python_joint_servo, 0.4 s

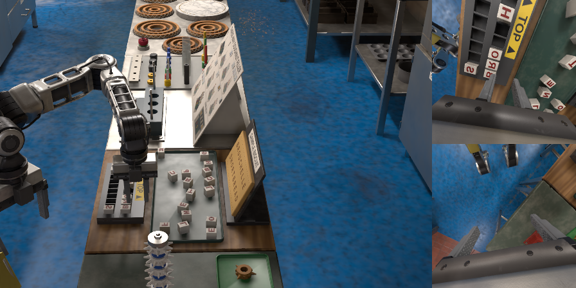R joints 112 14 -87 89 -68 98 -103, 403 -2 230, 0 0 -100, 0 100 0, 110. L joints -38 96 34 119 92 -84 -12, 344 383 64, 0 1 -100, 70 71 1, 35. Torso joints 325. Base. Camera 1329 -547 1020, -53 68 -51, 78 62 2
right.servo_j([1.961, 0.244, -1.527, 1.552, -1.192, 1.712, -1.799])
right.gripper.move(0.110)
left.servo_j([-0.662, 1.684, 0.589, 2.069, 1.604, -1.462, -0.216])
left.gripper.move(0.035)
torso.move(0.325)
base.move(0.000, 0.000, 0.000)

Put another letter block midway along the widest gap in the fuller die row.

right.servo_j([1.960, 0.244, -1.527, 1.553, -1.193, 1.711, -1.798])
left.servo_j([-0.920, 2.020, 0.678, 1.669, 1.813, -1.261, -0.205])
